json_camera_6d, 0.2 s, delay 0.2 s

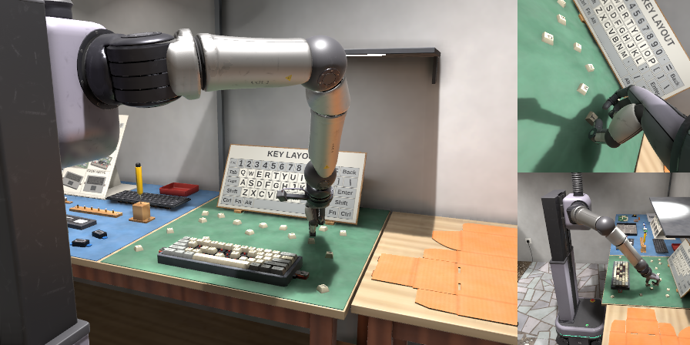R 131 151 1121, 0 97 22, 10 -22 97, 12, tips 14 22 90, 14 57 92, 5 36 63, -8 34 55. Base. Camera 421, -1 -97 -22
{"arm": {"position": [0.131, 0.151, 1.121], "rotation": [-0.995, -0.019, 0.095, 0.097, -0.224, 0.970], "gripper": 0.012, "thumb": [0.014, 0.022, 0.090], "index": [0.014, 0.057, 0.092], "middle": [0.005, 0.036, 0.063], "ring": [-0.008, 0.034, 0.055]}, "base": [0.000, 0.000, 0.000]}

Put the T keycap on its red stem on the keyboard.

{"arm": {"position": [0.130, 0.172, 1.125], "rotation": [-0.997, -0.014, 0.080, 0.081, -0.218, 0.973], "gripper": 0.013, "thumb": [0.014, 0.022, 0.090], "index": [0.015, 0.058, 0.092], "middle": [0.006, 0.036, 0.062], "ring": [-0.008, 0.034, 0.055]}, "base": [0.000, 0.000, 0.000]}
